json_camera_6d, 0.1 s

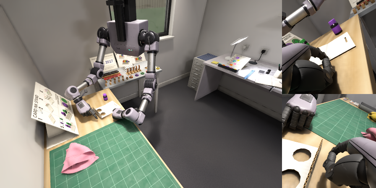R -376 157 978, 24 70 68, 61 44 -66, 0, tips 33 78 94, 26 110 122, 5 40 64, -11 38 58, -27 36 55. L -178 183 1005, -22 60 77, 79 57 -22, 0, tips 33 -78 95, 27 -113 120, 5 -40 64, -11 -37 59, -27 -36 54. Base. Camera 731, -3 -80 -60
{"right": {"position": [-0.376, 0.157, 0.978], "rotation": [0.759, -0.567, 0.319, 0.606, 0.438, -0.664], "gripper": 0.000, "thumb": [0.033, 0.078, 0.094], "index": [0.026, 0.110, 0.122], "middle": [0.005, 0.040, 0.064], "ring": [-0.011, 0.038, 0.058], "little": [-0.027, 0.036, 0.055]}, "left": {"position": [-0.178, 0.183, 1.005], "rotation": [0.573, -0.555, 0.603, 0.789, 0.573, -0.223], "gripper": 0.000, "thumb": [0.033, -0.078, 0.095], "index": [0.027, -0.113, 0.120], "middle": [0.005, -0.040, 0.064], "ring": [-0.011, -0.037, 0.059], "little": [-0.027, -0.036, 0.054]}, "base": [0.000, 0.000, 0.000]}

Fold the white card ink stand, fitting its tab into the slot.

{"right": {"position": [-0.366, 0.165, 0.992], "rotation": [0.739, -0.573, 0.353, 0.633, 0.414, -0.654], "gripper": 0.000, "thumb": [0.033, 0.078, 0.094], "index": [0.026, 0.110, 0.122], "middle": [0.005, 0.040, 0.064], "ring": [-0.011, 0.038, 0.058], "little": [-0.027, 0.036, 0.055]}, "left": {"position": [-0.177, 0.186, 1.008], "rotation": [0.569, -0.556, 0.605, 0.796, 0.556, -0.238], "gripper": 0.000, "thumb": [0.033, -0.078, 0.095], "index": [0.026, -0.099, 0.125], "middle": [0.005, -0.040, 0.064], "ring": [-0.011, -0.037, 0.059], "little": [-0.027, -0.036, 0.055]}, "base": [0.000, 0.000, 0.000]}
